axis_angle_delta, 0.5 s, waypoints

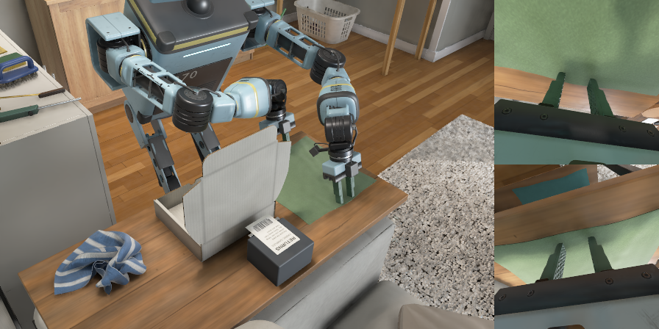R 432 107 16, 31 2 -95, -4 100 0, 38. L 697 117 16, 31 1 -95, -3 100 0, 37. Base. Camera 1263 -703 866, -61 49 -62, 61 79 3

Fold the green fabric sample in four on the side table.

right position: 0.1 -0.2 -0.4; rotation: -0.92 0.39 -0.08 0.7; gripper: 3.0
left position: 0.0 -0.1 -0.5; rotation: 0.14 -0.74 -0.65 0.4; gripper: 2.9
base: -0.1 0.0 0.0
